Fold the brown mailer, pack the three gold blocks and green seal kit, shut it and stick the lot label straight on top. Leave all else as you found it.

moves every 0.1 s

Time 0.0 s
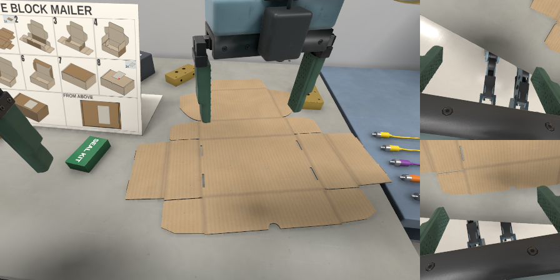C546 R513543300499600500598501520110e585517301 L441545277501600501598499520110e378526250 E490545

hold
E510501
E536502
E567504
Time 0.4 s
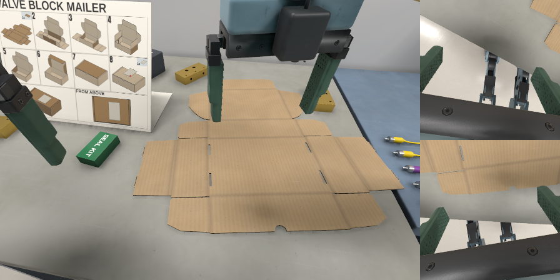C546 R519543299499600500599501511110e590517294 L445544282501600501599499512110e381526260 E494545

E591506
E596506
E580505
E549503
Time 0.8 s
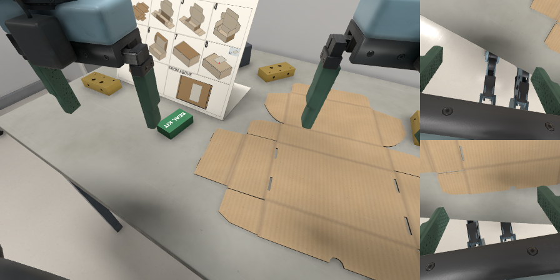C548 R545542288499600500596501474110e609516256 L470544299501600500597499474110e402525303 E516547

hold
hold
hold
hold
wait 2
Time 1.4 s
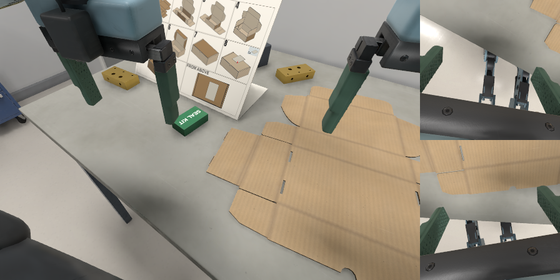C548 R548542286499600500595501469110e610516251 L474544301501600500595499469110e406525308 E519547

B501501502
B505505510
B512511523
B519518537
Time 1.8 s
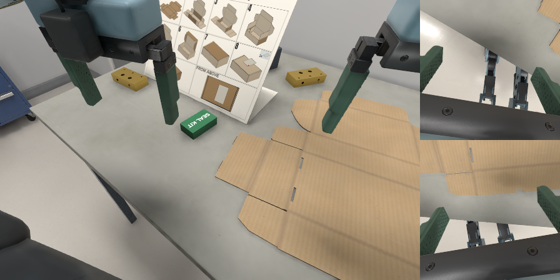C548 R547542286499600500595501469110e611516248 L474544301501600501595500469110e407525308 E519547

B526524550
B530529560
B533533567
B535535570
